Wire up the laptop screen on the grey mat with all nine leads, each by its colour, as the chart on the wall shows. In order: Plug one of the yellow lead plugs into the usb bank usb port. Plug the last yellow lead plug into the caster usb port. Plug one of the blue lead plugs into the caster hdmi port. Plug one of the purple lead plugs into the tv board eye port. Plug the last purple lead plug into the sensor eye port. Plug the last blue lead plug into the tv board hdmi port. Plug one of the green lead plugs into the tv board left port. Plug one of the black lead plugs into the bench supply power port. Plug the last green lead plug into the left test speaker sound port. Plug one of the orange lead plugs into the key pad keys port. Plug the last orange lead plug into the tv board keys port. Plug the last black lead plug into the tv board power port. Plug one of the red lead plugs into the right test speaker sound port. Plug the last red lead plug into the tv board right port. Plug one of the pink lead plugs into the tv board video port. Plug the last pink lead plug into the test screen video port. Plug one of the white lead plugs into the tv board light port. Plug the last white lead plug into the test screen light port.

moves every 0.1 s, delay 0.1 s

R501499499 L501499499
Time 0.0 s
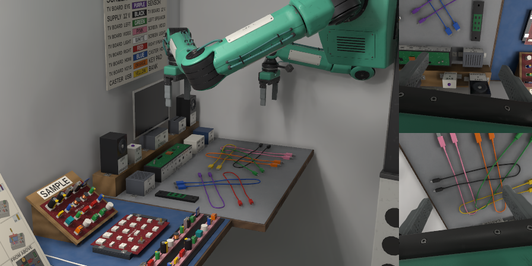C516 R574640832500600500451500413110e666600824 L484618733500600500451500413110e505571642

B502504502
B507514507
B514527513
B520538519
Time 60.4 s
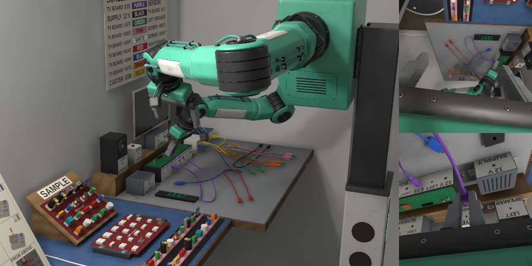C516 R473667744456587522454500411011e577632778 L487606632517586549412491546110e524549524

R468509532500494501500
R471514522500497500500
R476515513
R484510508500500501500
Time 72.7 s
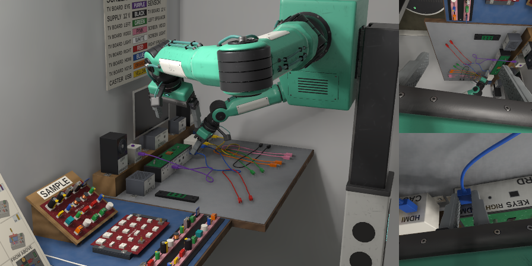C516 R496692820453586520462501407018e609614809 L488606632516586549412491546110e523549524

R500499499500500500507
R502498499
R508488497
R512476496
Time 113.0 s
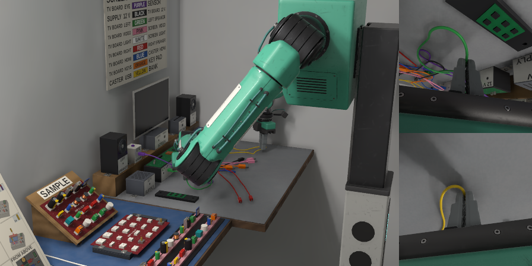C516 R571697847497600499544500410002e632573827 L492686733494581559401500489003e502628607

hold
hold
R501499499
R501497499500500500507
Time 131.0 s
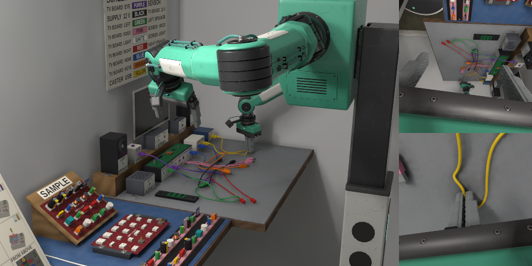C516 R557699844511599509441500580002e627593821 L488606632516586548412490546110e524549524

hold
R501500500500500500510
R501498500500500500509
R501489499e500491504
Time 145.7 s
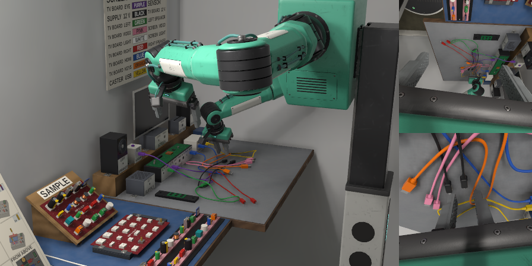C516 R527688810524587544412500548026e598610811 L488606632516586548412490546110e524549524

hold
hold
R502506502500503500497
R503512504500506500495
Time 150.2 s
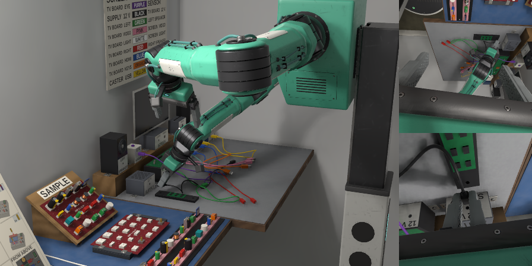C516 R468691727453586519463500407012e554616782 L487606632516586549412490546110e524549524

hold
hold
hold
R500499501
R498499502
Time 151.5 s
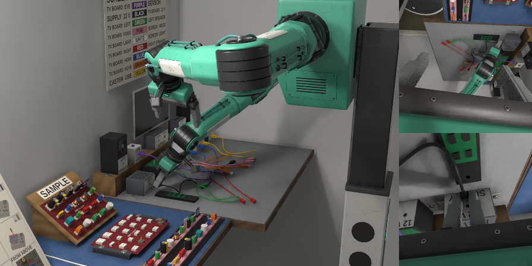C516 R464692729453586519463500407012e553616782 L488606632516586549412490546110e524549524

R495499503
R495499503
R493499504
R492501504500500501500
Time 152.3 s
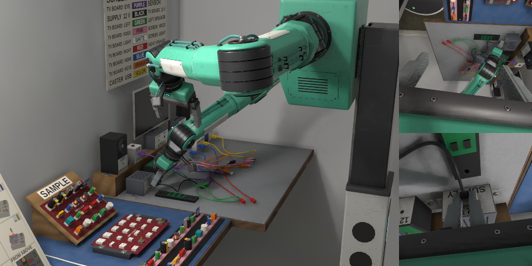C516 R462691730453586519463501407012e552615780 L488606632515586549412490546110e524549524

hold
R487500507
hold
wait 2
R485500507501500505500
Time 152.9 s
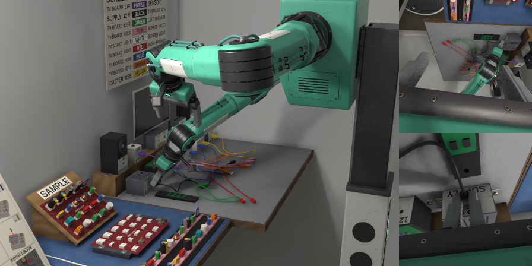C516 R462691730453586519463501407012e552615780 L488606632515586549412490546110e524549524

R483500508501500506500e496497499
R483500508501499505500
hold
hold
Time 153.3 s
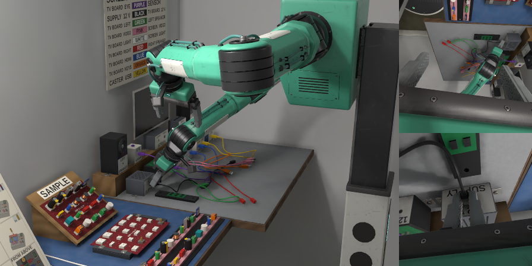C516 R461692730451585520463500407012e551615780 L488606632515586549412490546110e524549524

R493499504500500502500
R499499501500500501510
R501499500500500501507
hold
hold
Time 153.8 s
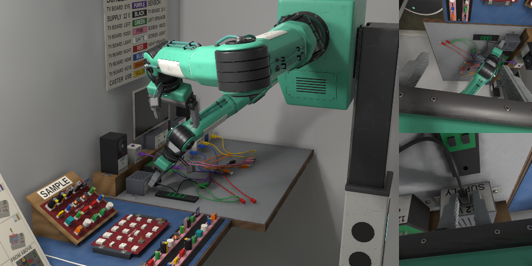C516 R460692730451585520463500407019e552615781 L487606632516586548412491546110e523549524

R504496500
R507488499
R510478497
R514466495e500490513
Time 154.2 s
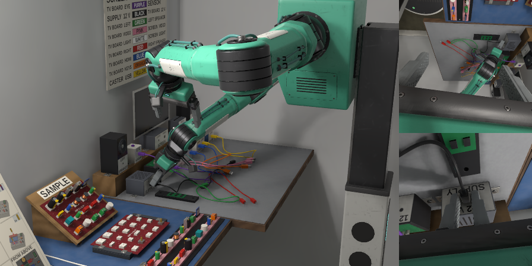C516 R462689730450585520463500407019e553615782 L488606632516586549412490546110e524549524

R519457494500502499500e500488515
R523459498500511499500e501494508
R525467503499521499503e501502500
R524479507499528498500e502508492
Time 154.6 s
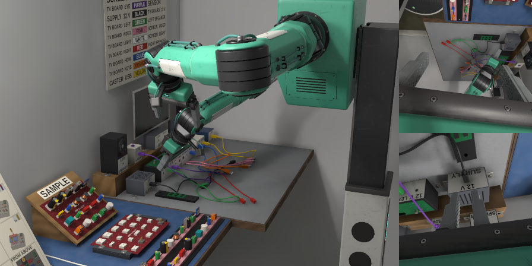C516 R470673728452585523457500410019e554611787 L488606632516586549412490546110e524549524

R522490510499531498500e502512487
R520497512499533498500e502514485
R519500512498533498500e503515484
R518500511498532498500e504514485
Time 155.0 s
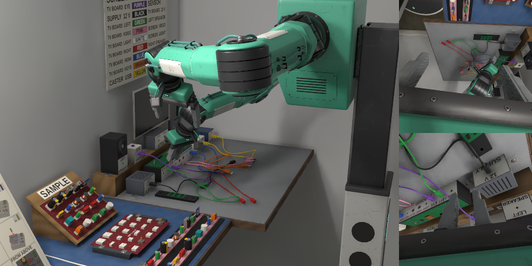C516 R479668731469587539422500437022e555616783 L488606632516586549412490546110e524549524

R519500510498532499503e505513485
R519500510498532499500
R519500510498532500500
R518501509498532500500e504507493
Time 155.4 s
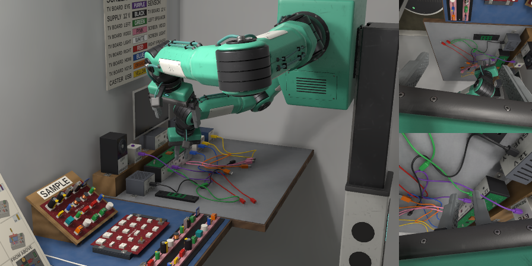C516 R487668736492589545402500482022e558622777 L488606632516586549412490546110e524549524

R518501509498532500504e493491507
R518501509498532500500e490483517
R518502509498532501500e495486516
R519506510498532501500e505496511
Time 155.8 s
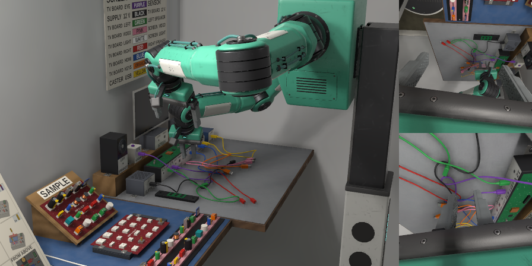C516 R495669739513590541405500530026e557621779 L488606632516586549412490546110e524549524

R520512510498531501500e513506506
R520525510499525501500e519511503
R517536511499516501500e520514499
R512535509
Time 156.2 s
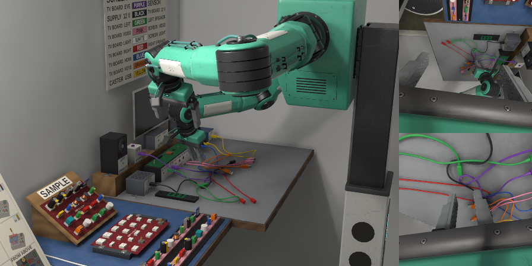C516 R503675743527592530427500568026e563622783 L488606632516586548412490546110e524549524

R508525507500502501500
R504513504
hold
hold
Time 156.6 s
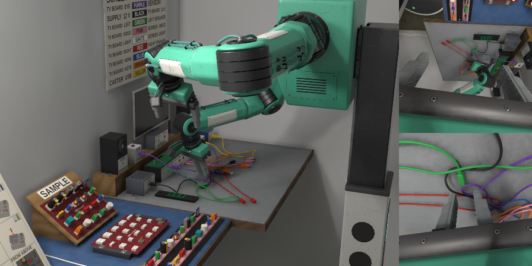C516 R506687746529592527432500573026e568625782 L487606632516586548412490546110e524549524

hold
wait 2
R500499501
hold
hold
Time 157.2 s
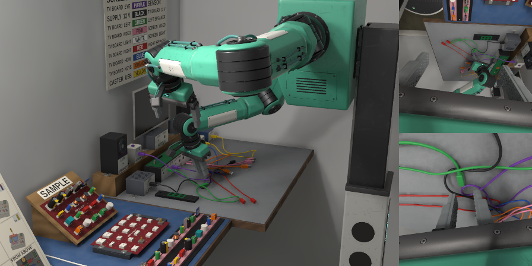C516 R506687746528592527432499573026e568625782 L488606632516586549412490546110e524549524

hold
R503507500
R506514500
R508519500
R507521501
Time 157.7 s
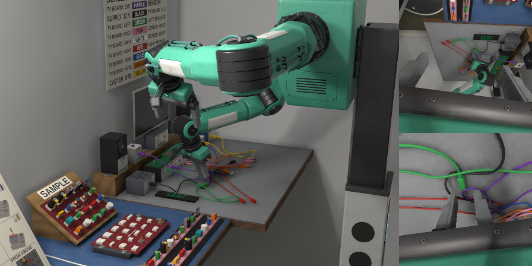C516 R507690746528592527432499573026e569626782 L488606632516586549412490546110e524549524

R506519502
R504514503
R503507502499500500500
hold
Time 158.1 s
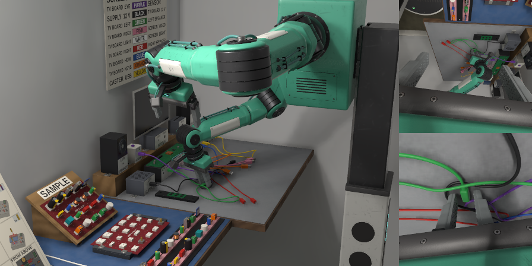C516 R509698747528592527432500573026e571628780 L488606632516586549412490546110e524549524

hold
hold
R501500501500500500474
hold
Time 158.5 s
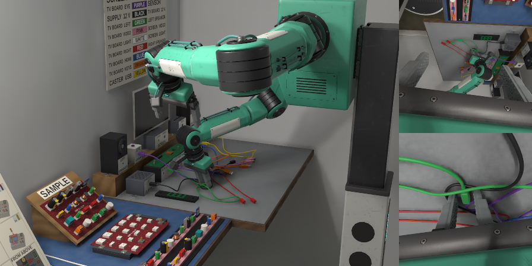C516 R509699747529592526432500573026e571628780 L488606632516586549412490546110e524549524

R501499500
hold
hold
R497493497
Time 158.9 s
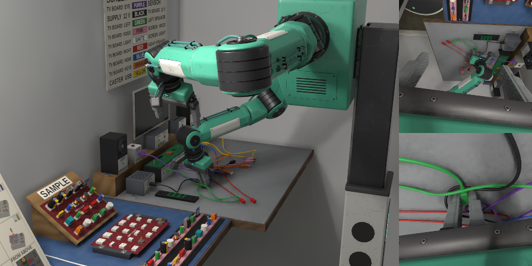C516 R509699747529592527432500573011e571628780 L488606632516586549412490546110e524549524

R492485492500499500500e488495497
R490474492500490500500e485490503
R489465496500479500500e485485510
R489463498500471500500e486483513
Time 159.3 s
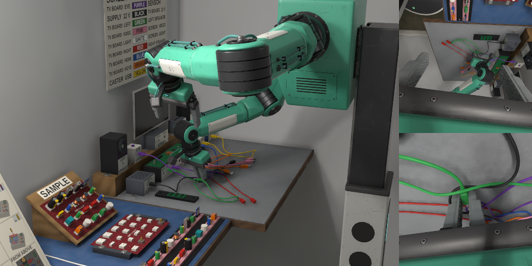C516 R505690744525592530424500565011e567626780 L487606632516586549412490546110e524549524

R489465498499469500500e485481514
R486468497499468500500
R483470495500467500500
R479476492500467500500
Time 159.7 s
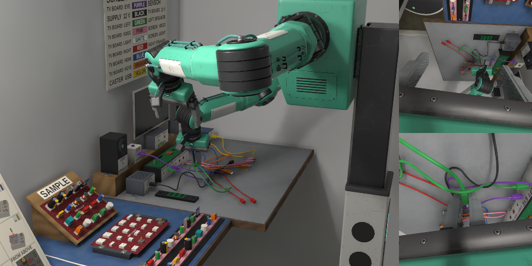C516 R499676743509592538403500522011e562618787 L488606632516586548412490546110e524549524

R475482490499468500500e480480504
R470487488499468500500e478479501
R466491486499467500500e478481498
R465494485499467500500e480484496
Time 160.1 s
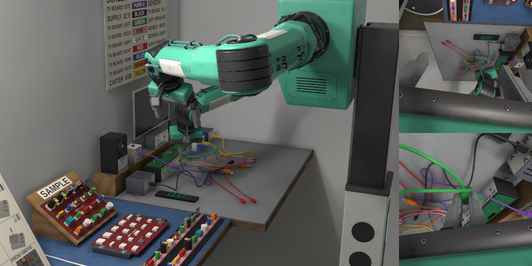C516 R487669738490592537404501473011e553610789 L487606632516586549412490546110e524549524

R465494484499467500500e481484496
R465494484499468501500e482484496
R465494483499468501500e483484495
R464496485499468500500e484485493
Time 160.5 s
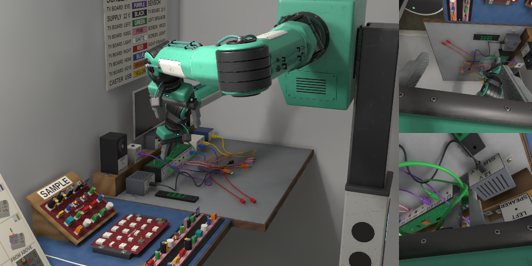C516 R470667731474592528428500430011e545602787 L488606632516586548412490546110e524549524

R461499487499469500500e484486491
R462507494499477500500e485492488
R465513502500487501500e488498485
R472515507500494501500
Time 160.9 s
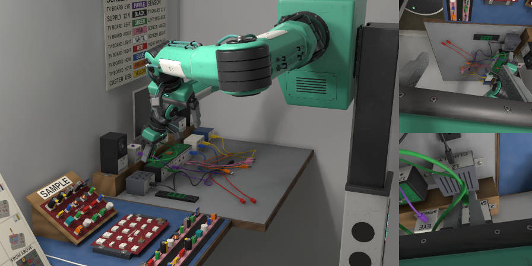C516 R453669727466593515460500408011e538597784 L488606632516586548412490546110e524549524

R479513508
R489508506
hold
hold
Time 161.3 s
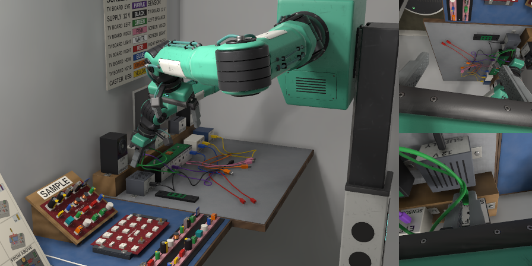C516 R445674730465593514464500407011e535598778 L487606632516586548412490546110e524549524

hold
R501499500
R500499501
R498499502
R497499503
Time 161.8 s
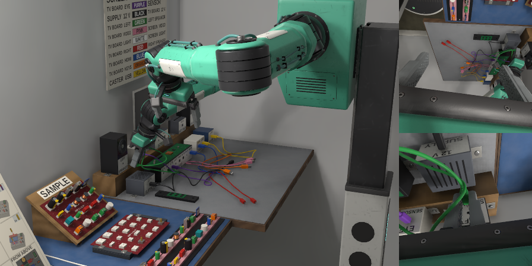C516 R445674730465593514463500407011e535598778 L488606632516586549412490546110e524549524

R496499503
R496499503499501499500
R496499503
R496499503
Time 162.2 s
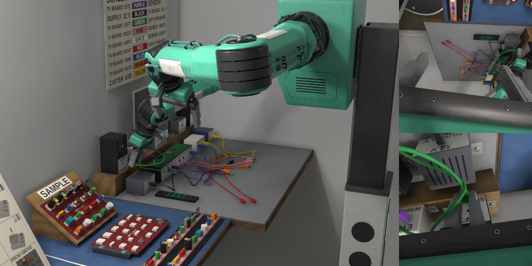C516 R443674731466593514463500407011e534598777 L488606632516586548412490546110e524549524

R496499502
R496498502
R496498502
R496499503
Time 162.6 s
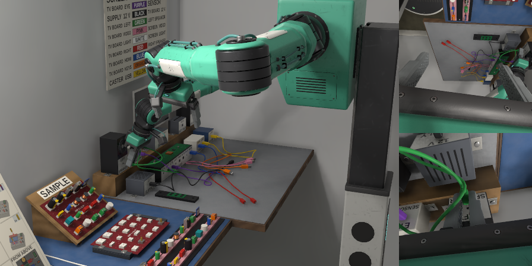C516 R441674732466593514463500407011e533597776 L488606632516586549412490546110e524549524

R496499503
R496498503
R495498503
R494498503
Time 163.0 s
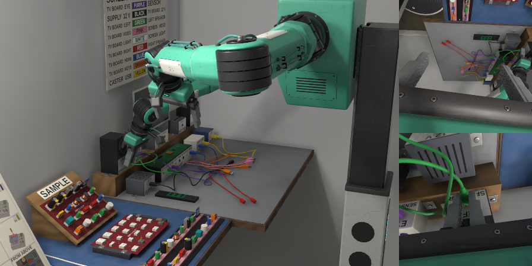C516 R439674733467593513463500407011e532597775 L488606632516586548412490546110e524549524

R493498504501500502500
R492498504501500503500
R490498505
R488498506501500503500
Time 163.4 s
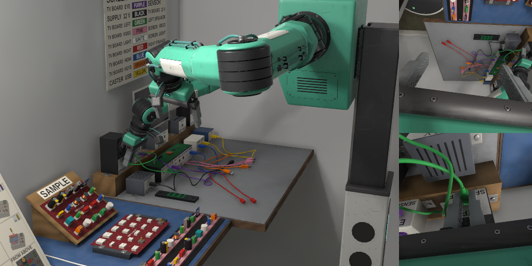C516 R438674733467593514463501407011e532597774 L488606632516586549412490546110e524549524

R488497506
hold
hold
R488497506
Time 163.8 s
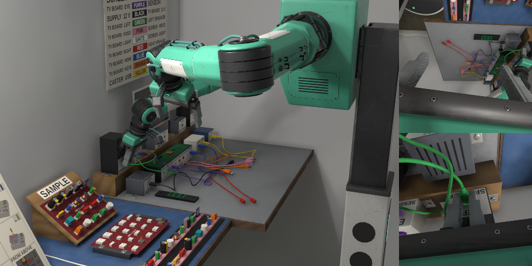C516 R438674733467593514463501407011e531597773 L488606632515586549412490546110e524549524

R486497506501499505500
R484497507501499507500
R486497506e497496500
R500500501500500499500e499500499
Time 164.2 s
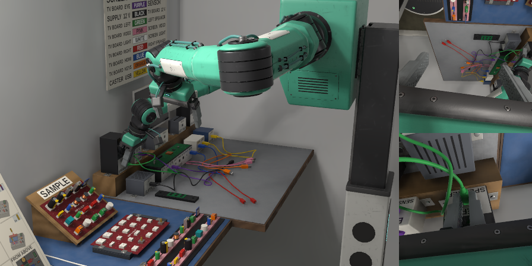C516 R437674733465593515463501407011e532597773 L488606632516586549412490546110e523549524

hold
hold
hold
hold
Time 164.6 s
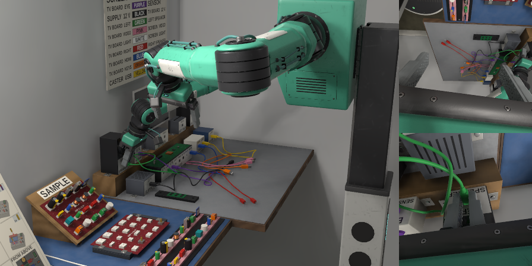C516 R437674733466593515463501407011e531597773 L487606632516586548412490546110e524549524

hold
R495500502
R492500503
R492500504
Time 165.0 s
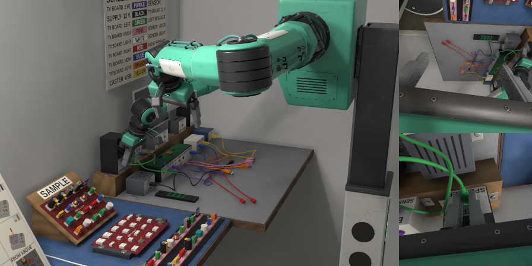C516 R437674733466593515463501407011e531597773 L488606632516586549412490546110e524549524

hold
hold
hold
R496500502
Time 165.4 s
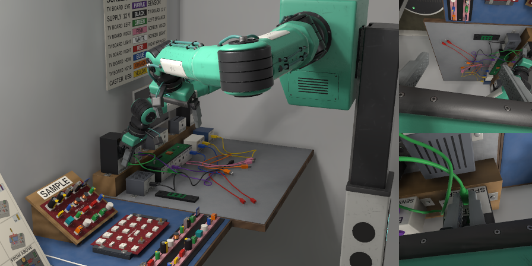C516 R437674733466593515463501407011e531597772 L488606632516586549412490546110e524549524

R499500501500500501510
R500500501500500501507
hold
hold
